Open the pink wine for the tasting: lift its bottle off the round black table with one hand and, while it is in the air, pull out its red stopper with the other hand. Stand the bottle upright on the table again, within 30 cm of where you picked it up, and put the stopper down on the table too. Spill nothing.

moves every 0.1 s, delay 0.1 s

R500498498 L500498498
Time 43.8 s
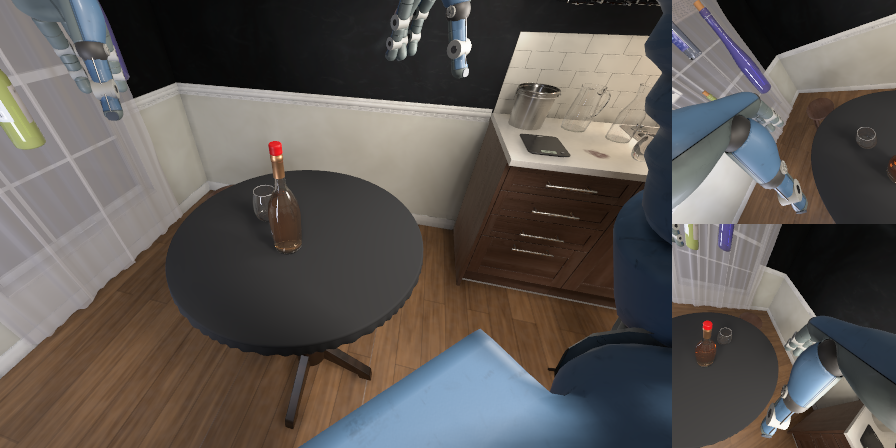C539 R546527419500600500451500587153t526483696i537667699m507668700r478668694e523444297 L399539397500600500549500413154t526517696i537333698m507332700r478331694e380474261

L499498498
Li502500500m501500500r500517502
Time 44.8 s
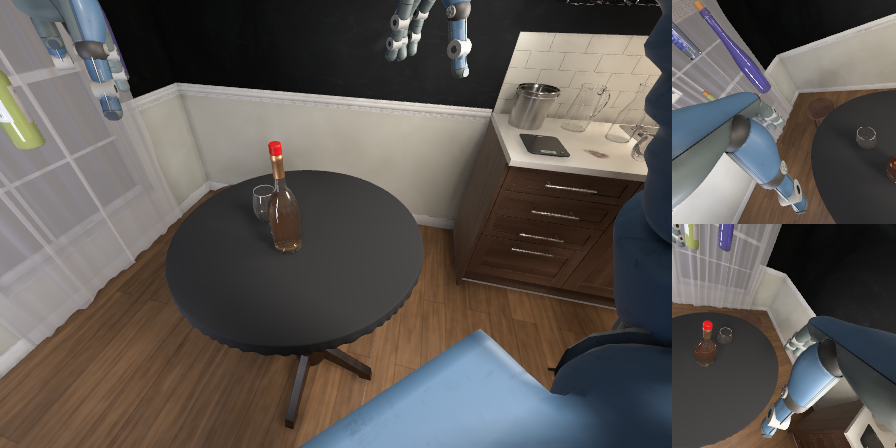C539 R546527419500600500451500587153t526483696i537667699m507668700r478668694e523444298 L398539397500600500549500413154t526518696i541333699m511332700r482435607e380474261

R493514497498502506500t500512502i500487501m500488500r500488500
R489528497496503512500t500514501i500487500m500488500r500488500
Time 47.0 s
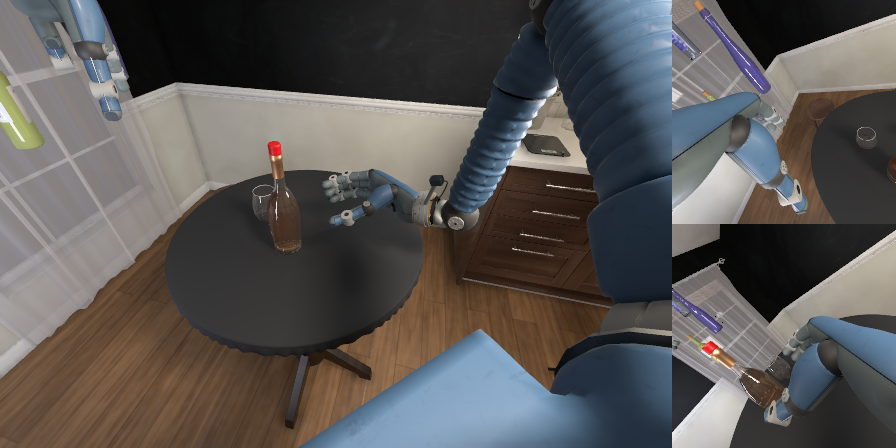C540 R500615415403523488487496599124t527500698i537650699m507650700r478651694e581500368 L398539396500600500549500413154t526518696i541333699m511332700r481436607e380474260

R480525495496505511500
R486514496497503506500
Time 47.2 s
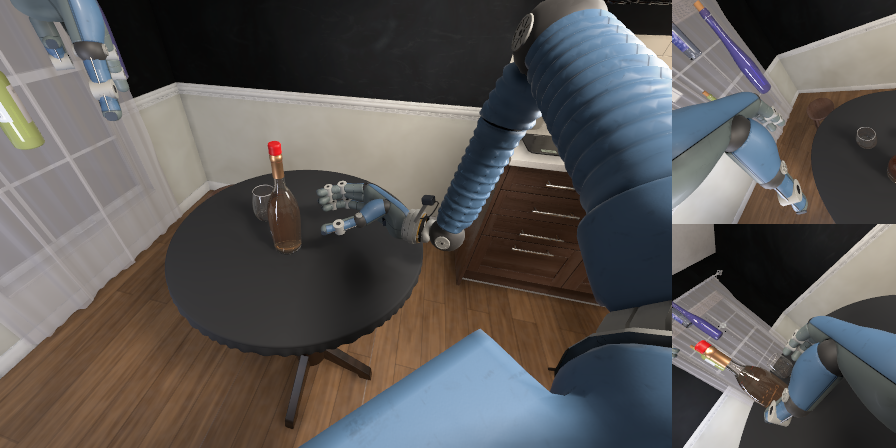C540 R496620414402515490489498599124t527500698i537650699m507650700r478651694e582513373 L398539396500600500549500413154t526518696i541333699m511332700r481436607e380474260

hold
hold
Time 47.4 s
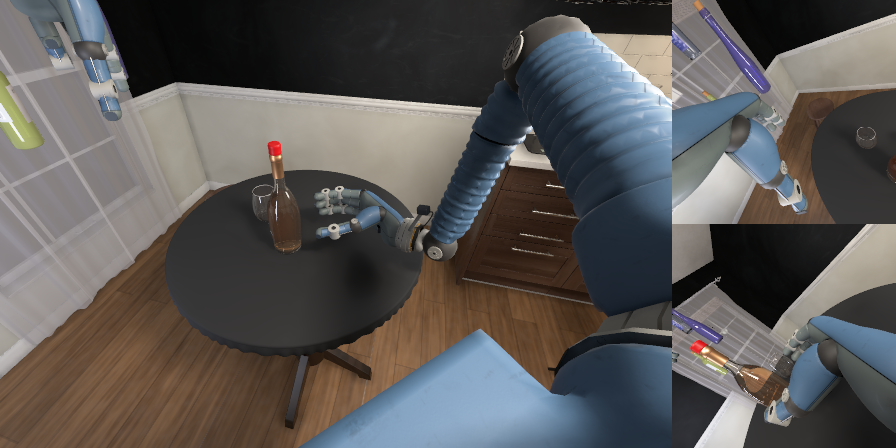C540 R493623414401508492492500600124t527500698i537650699m507650700r478651694e582520375 L398539396500600500549500413154t526518696i541333699m511332700r481436607e380474260

R499499498500500499500
hold
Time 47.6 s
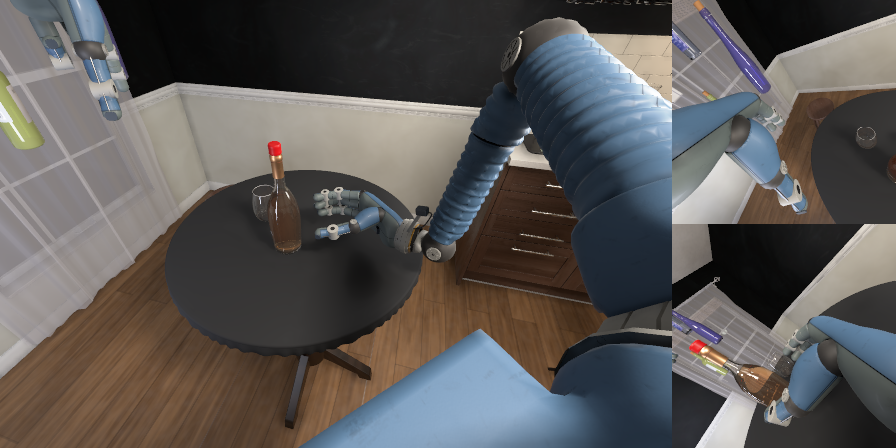C540 R493624414401508492492500600124t527500698i537650699m507650700r478651694e581521375 L398539396500600500549500413154t526518696i541333699m511332700r481436607e380474260

hold
R490499499t500504500i500494500m500495500r500495500 L505499500500501500500t500493502i500511501m500507500
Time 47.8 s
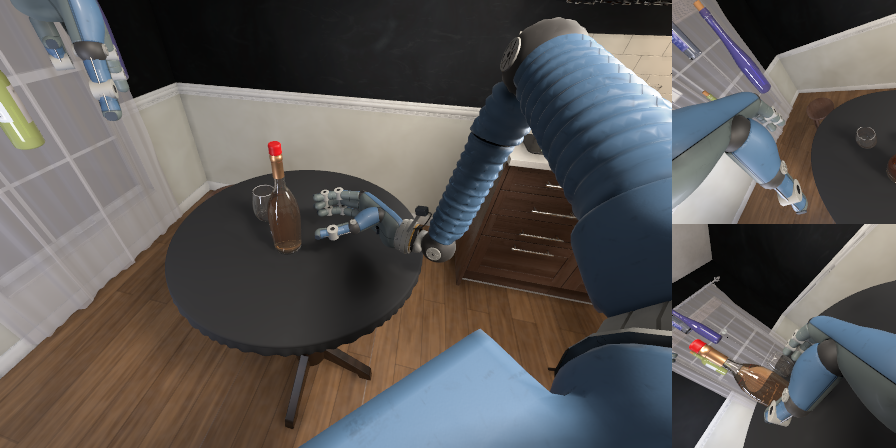C539 R493624414401509492492500600124t527500698i537650699m507650700r478651694e581521375 L398539396500600500549500413154t526518696i541333699m511332700r481436607e380474261

R479500498 L512498501500502500500t500489502i500515501m500512500
R464501496i500494500m500495500r500495500 L522498503500504500500t500489501i500513500m500512500
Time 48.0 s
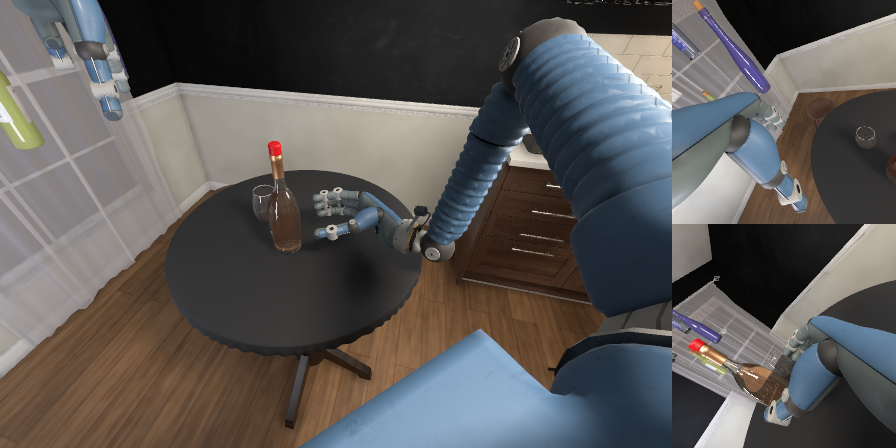C540 R492624414401509492492500600121t527501698i537648699m507649700r478650694e581521375 L399539396500600500549500413154t527516697i541337699m511334700r481436607e380474261

R455502495t500503500i500494500m500495500r500495500 L529499504501505500500t500488500i500511500m500512500
R449502494t500503500i500494500m500495500r500495500e463510505 L538500506501507500500t500490500i500512500m500512500
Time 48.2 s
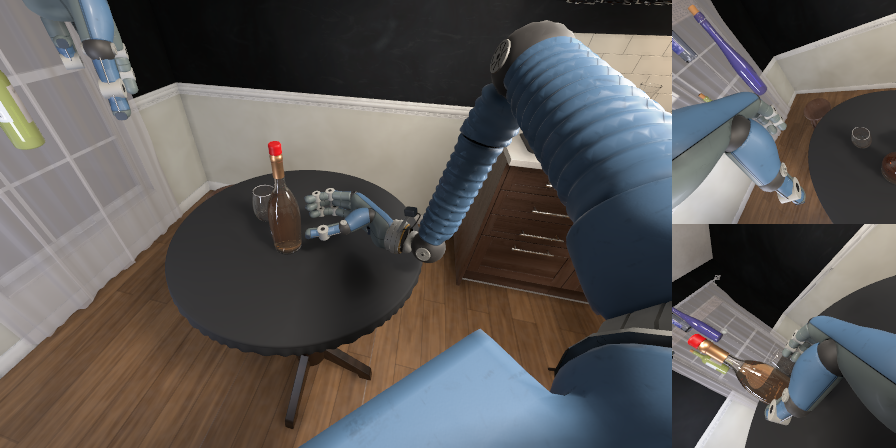C540 R485625414401508492492500600114t527504698i537643699m507644700r478645694e578522376 L403539398500600499547499412132t527505698i541349700m511345700r481436607e381474262

R448501494t500503500i500494500m500495500r500495500 L544499507501508500500t500489500i500512500m500512500
R448500494t500503500i500494500m500495500r500495500 L547498508500509500500t500489500i500512500m500512500
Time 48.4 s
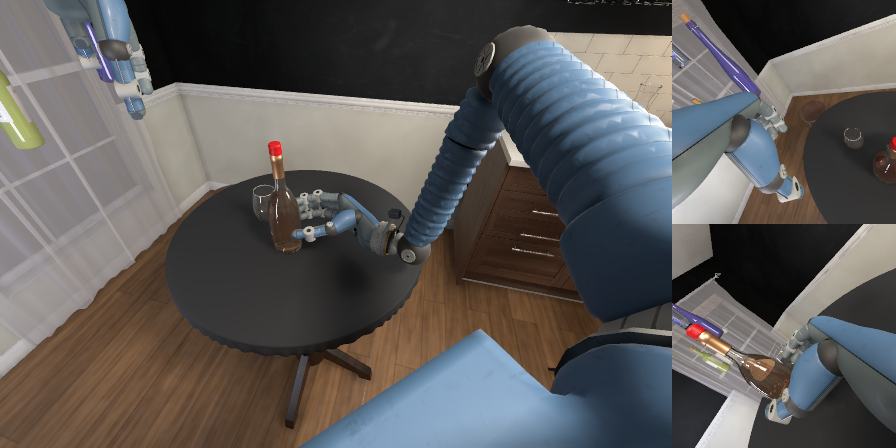C540 R476625413401508492492500600108t527506698i537639699m507641700r478642694e572523377 L410539399500600500543500410117t527498698i541358700m511353699r481436607e383474263

R449500494t500503500i500494500m500495500r500495500 L548499509500509500500t500490500i500512500m500512500
R454499495t500503500i500494500m500495500r500495500 L548500509500508500500t500490500i500512500m500512500
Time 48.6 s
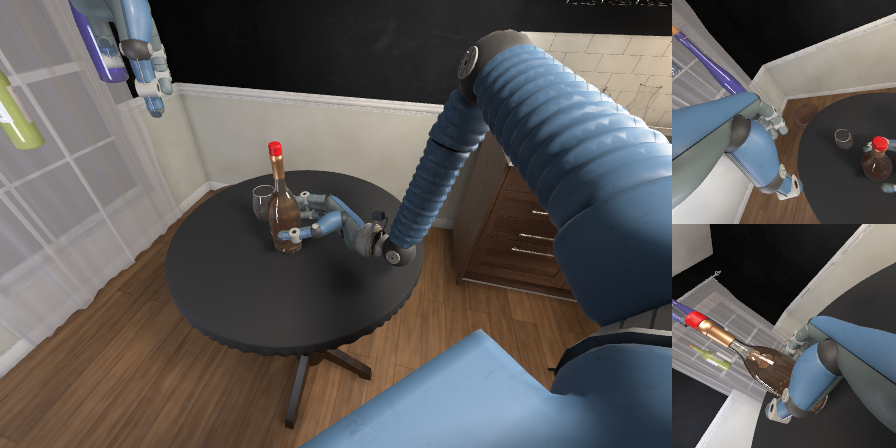C540 R467626412401508492492500600103t527508698i537635699m507637700r478638694e566525377 L419539401500600500538500407102t527491698i541365700m511361700r481436607e387474266

R461499495t500504500i500495500m500495500r500495500 L549500509501508500500t500490500i500512500m500512500
R472498496i500495500m500495500r500495500 L548500508501508499500t500490500i500511500m500512500
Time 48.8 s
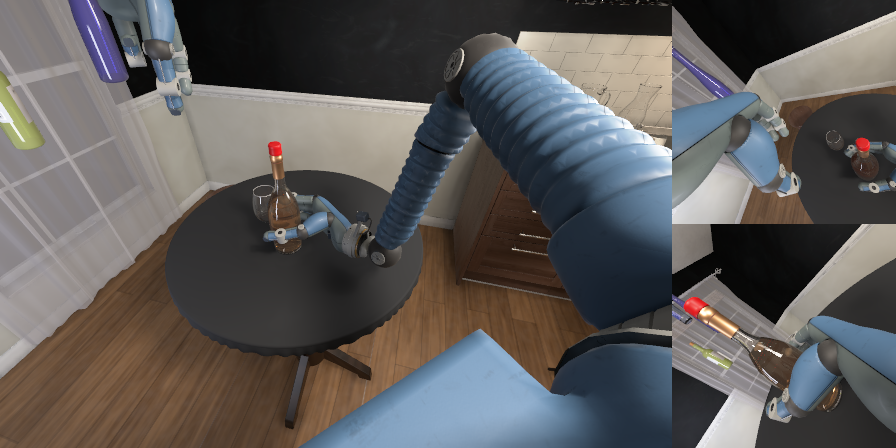C540 R458626412401508492492500600097t527509698i537631699m507634700r478635694e560526377 L427539403499600499533499406088t527485698i541373700m511369700r481436607e391475269

R482497497t500504500i500495500m500495500r500495500 L549499508501509499500t500490500i500505500m500511500
R490497498t500504500i500495500m500495500r500495500 L548499508501509499500t500490500i500503500m500505500
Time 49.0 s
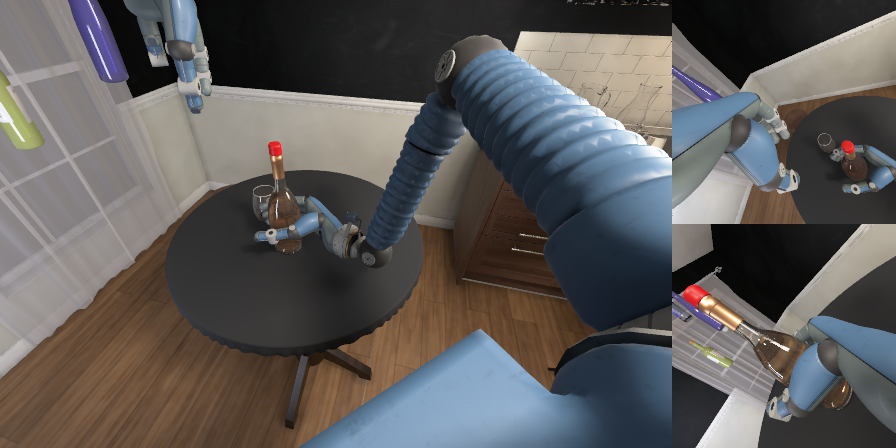C540 R454626411401508492492500600093t527511698i537629699m507632700r478633694e557526377 L434540404499600499529499404077t527480698i541379700m511375700r481436607e395475272

Rt500504500i500495500m500495500r500495500 L548499509501509499500t500498500i501500500m501500500
Rt500504500i500495500m500495500r500495500 L548499509501509499500t500495499i500505499m500504499r500500498
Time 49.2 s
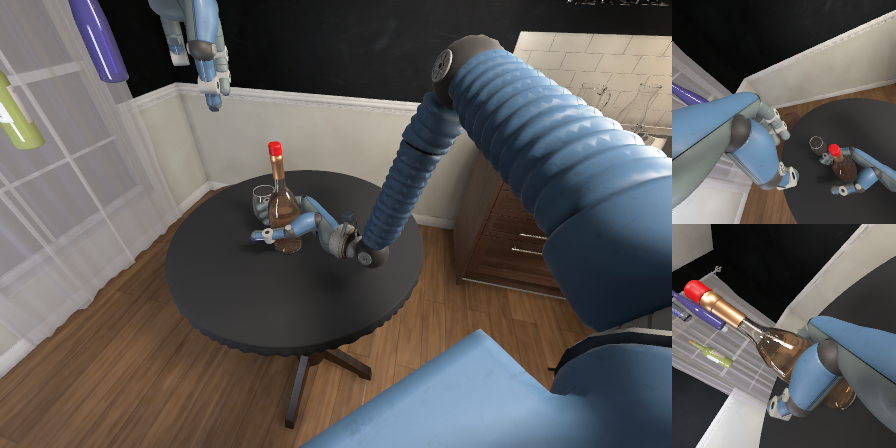C540 R452626411401509492492500600086t527514698i537625699m507628700r478629694e555526377 L445540407500600499523499403066t527473698i541381700m511380700r481436607e399476275

Rt500505500i500496500m500495500r500495500 L547500508501508500500t500498500i500501500m500502500r500499500
Rt500505500i500496500m500495500r500495500 L542499507501507499500t500499500m500501500r500500501
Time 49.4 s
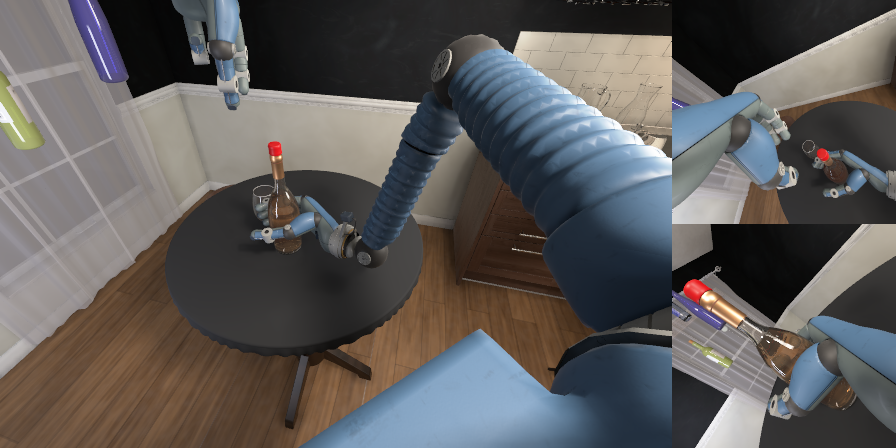C540 R452626411401509492492500600081t527516698i537622699m507625700r478626694e555526377 L454540409500600499517499402063t527472698i542384699m511382699r481436606e403478278

Rt500505500i500496500m500495500r500495500 L535499505501506499500t500488499i500504500m500505499r500500498
Rt500505500i500496500m500495500r500495500 L524498503501505499500t500497500i500499500m500500501r500501500
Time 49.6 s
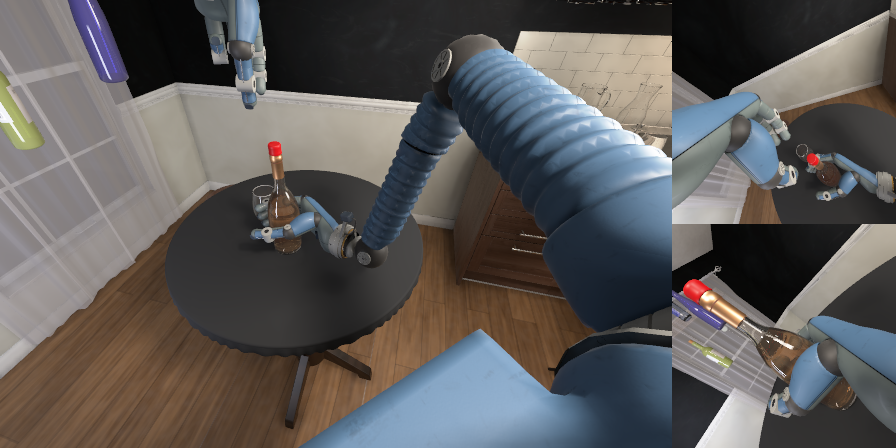C540 R452626411401509492492500600075t527520698i537619699m507621700r478623694e555526377 L461540410499600499513499401062t527471698i541383700m511382699r481435607e408479281

Rt500505500i500496500m500495500r500495500 L515498501t500493499i500502499m500503499r500500499
Rt500506500i500496500m500495500r500495500 L508499499t500504500i500497500m500497500r500500501
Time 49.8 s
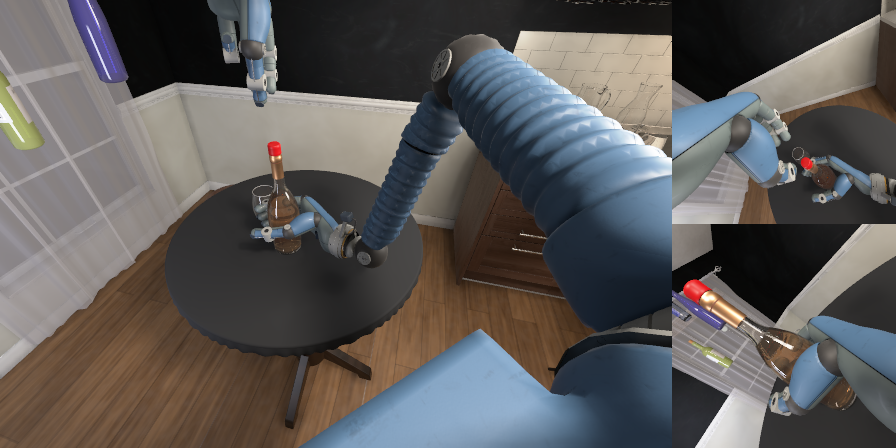C540 R452626411401509492492500600069t527523698i537617699m507618700r478619694e555526377 L465540411499600499510499401055t527465698i542384699m511384699r481436606e411480283

Rt500506500i500496500m500495500r500495500 Lm500498500
Rt500506500i500501500m500495500r500495500 Lr500500501
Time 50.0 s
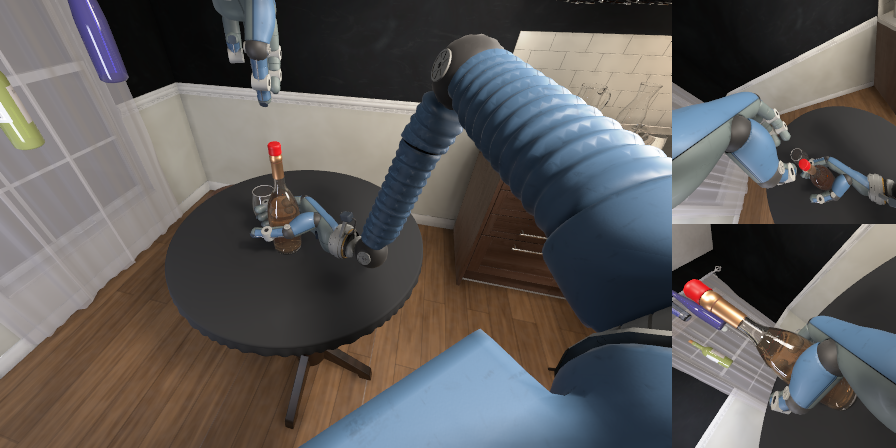C540 R452626411401509492492500600062t527526698i537614699m507615700r478616694e555526377 L467540411500600499510499400056t527466697i542384699m511383699r481436606e412480284

Rt499506500m500495500r500495500
Rt499506500m500495500r500495500 L499498498
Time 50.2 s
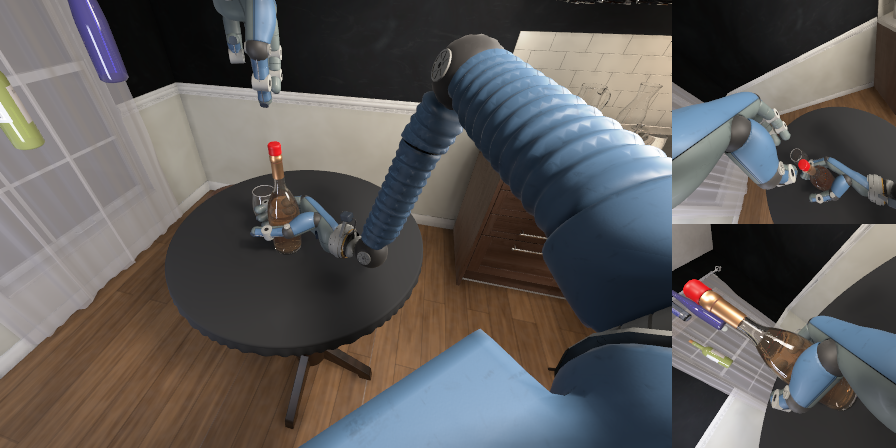C540 R452626411401509492492500600057t527530698i537615699m508612700r478613694e555526377 L467540411500600500510500400059t527468697i542383699m511382699r481436606e412480284

Rt500506500m500495500r500495500
Rt500506500m499495500r500495500
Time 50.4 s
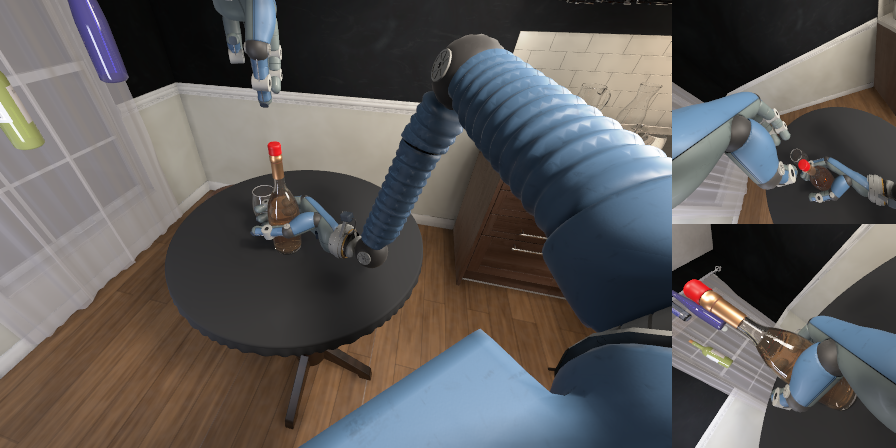C540 R452626411401509492492500600053t526534698i537616699m508608700r478610694e555526377 L467540411500600500510500400060t527468697i542383699m511382699r481436606e412480284

Rt500506500m499495500r500495500
Rt500506500m500495500r500495500
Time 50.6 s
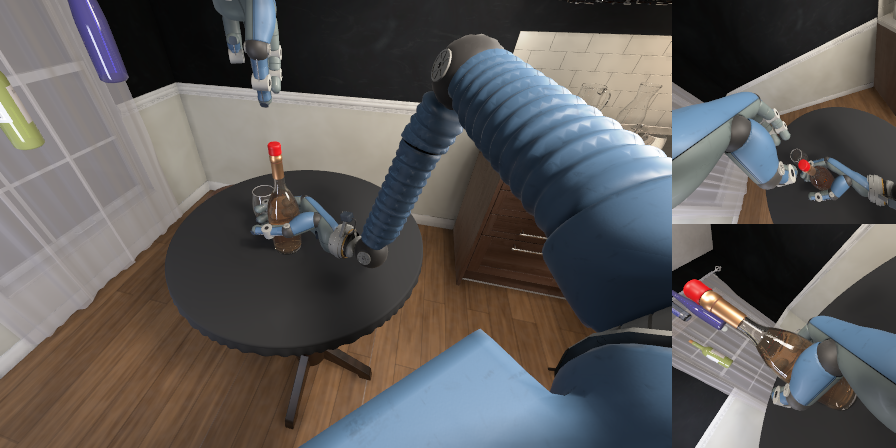C540 R452626411401509492492500600049t527536698i537616699m507606700r478607694e555526377 L467540411500600500510500400060t527468697i542382699m511382699r481436606e412480284

Rt500501500m500495500r500495500
Rm500495500r500495500
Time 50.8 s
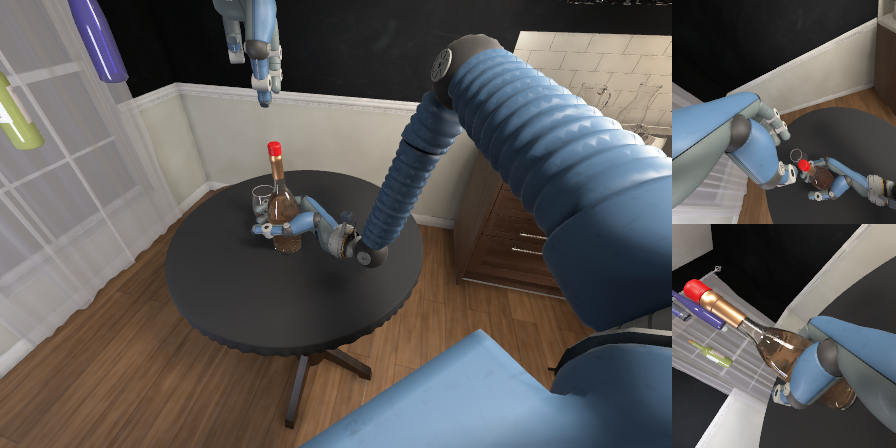C540 R452626411401509492492500600044t527539698i537616699m507603700r478604694e555526377 L467540411500600500510500400060t527468697i542382699m511382699r481436606e412480284

Ri500501500m500495500r500495500
Rm500495500r500495500
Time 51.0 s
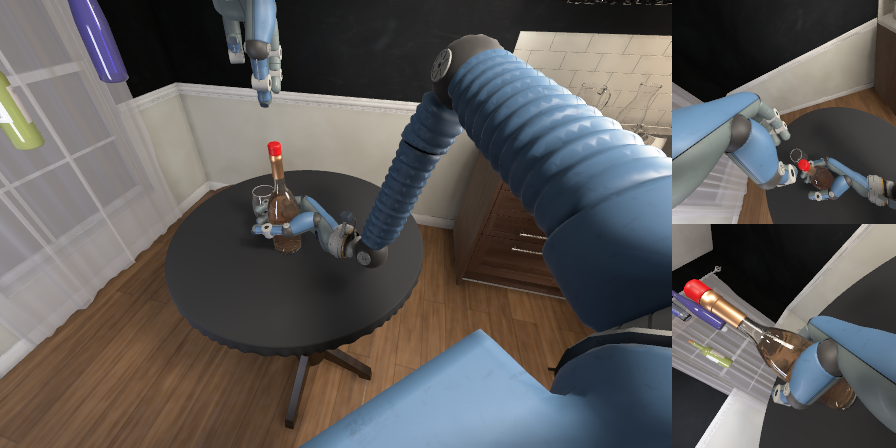C540 R452626411401509492492500600043t526539698i537616699m507599700r478600694e555526377 L467540411500600500510500400060t527468697i542382699m511382699r481436606e412480284

Rm500495500r500495500
Rm500495500r500495500
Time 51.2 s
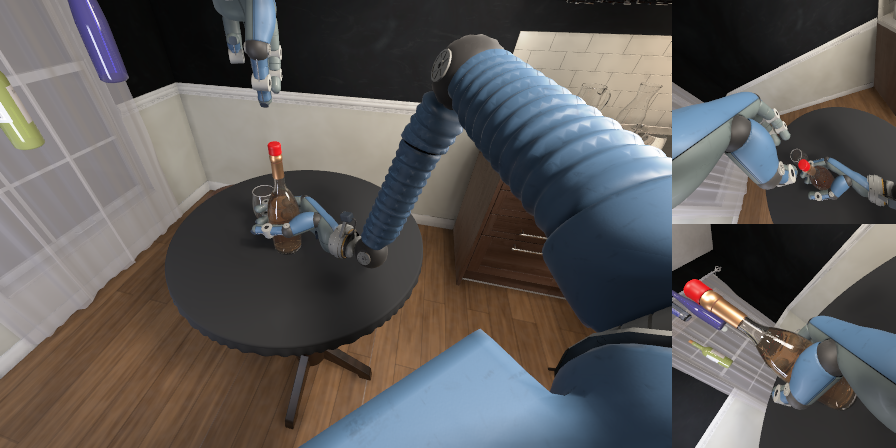C540 R452626411401509492492500600042t526539698i537617699m507596700r478597694e555526377 L467540411500600500510500400060t527468697i542382699m511382699r481436606e412480284

Rm500495500r500495500
Rm500495500r500501500
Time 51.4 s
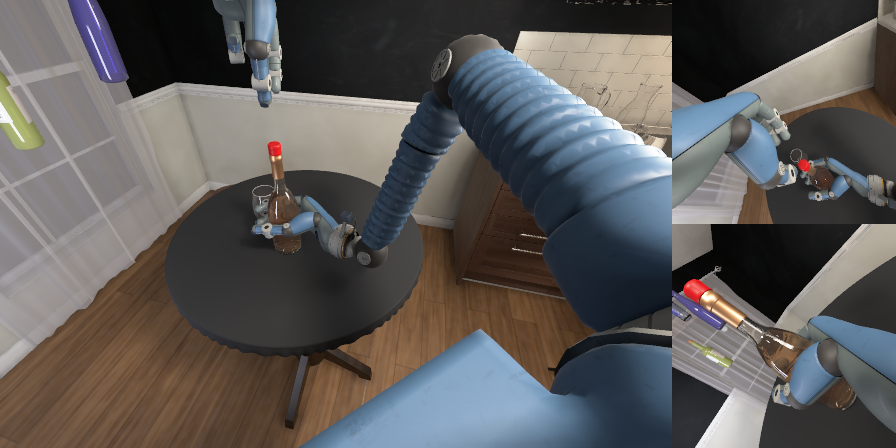C540 R452626411401509492492500600040t526539698i537617699m507592700r478594694e555526377 L467540411500600500510500400060t527468697i542382699m511382699r481436606e412480284

Rm500494500
Rm500494499
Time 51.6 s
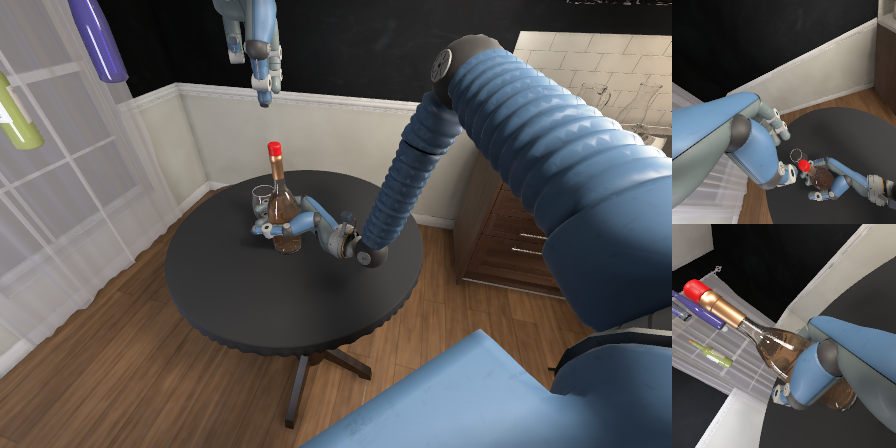C540 R452626411401509492492500600039t526538698i537617699m507590700r478594694e555526377 L467540411500600500510500400060t527468697i542382699m511382699r481436606e412480284

Rt500509499i500497500m500499499r500503500
Rt502522495i500490498m501497497
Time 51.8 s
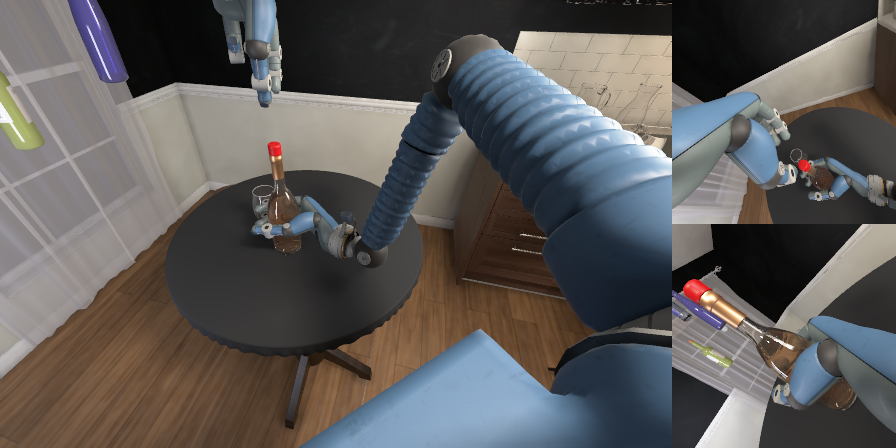C540 R452626411401509492492500600037t526538698i537617699m507586700r478596694e555526377 L467540411500600500510500400060t527468697i542382699m511382699r481436606e412480284

Rt503533491i500484497m501495497
Rt502530491i500485497m501492496r500499499
